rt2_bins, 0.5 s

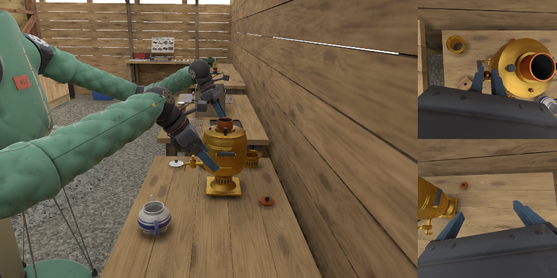R 724 -302 292, 64 7 -77, 11 -99 0, 110. L 836 125 290, 45 -20 -87, -39 -92 0, 17. Base. Camera 626 -1046 628, 12 93 -35, 99 -13 1

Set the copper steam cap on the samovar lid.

0 128 128 128 128 128 128 0 85 61 142 129 128 168 255 128 128 128
